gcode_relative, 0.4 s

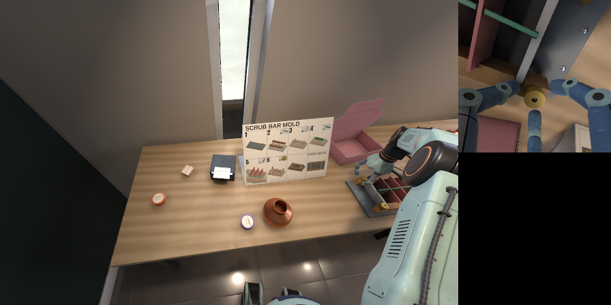R 548 -341 71, 0 0 -100, -15 99 0, 43, tips 0 -29 147, 25 14 146, -25 15 147. Base. Head 8 50. Camera 49 221 746, 64 9 -77, 14 -99 0

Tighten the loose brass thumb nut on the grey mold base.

G91 G1 X0.0 Y-0.3 Z0.3 A0.0 B0.0 C30.0 S8.7
M100 (thumb) 0.0 9.1 -0.4
M100 (index) -9.2 -5.7 -1.5
M100 (middle) 9.3 -5.0 -1.5
